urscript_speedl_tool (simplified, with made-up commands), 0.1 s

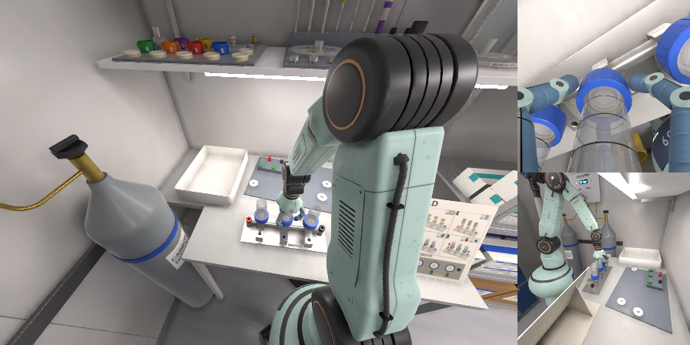R 111 614 381, 0 100 0, 36 1 -93, 62, tips 0 -39 146, 34 19 146, -34 19 146. Base. Camera 724, 0 69 72, 100 0 0

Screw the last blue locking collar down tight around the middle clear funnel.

speedl(in_tool([-0.004, 0.004, 0.005, -0.03, 0.03, -1.90]), a=5)
rq_move(139)
set_thumb([0.000, 0.000, 0.000])
set_index([0.000, 0.000, 0.000])
set_middle([-0.006, 0.006, 0.010])
set_base([0.000, 0.000, 0.00])
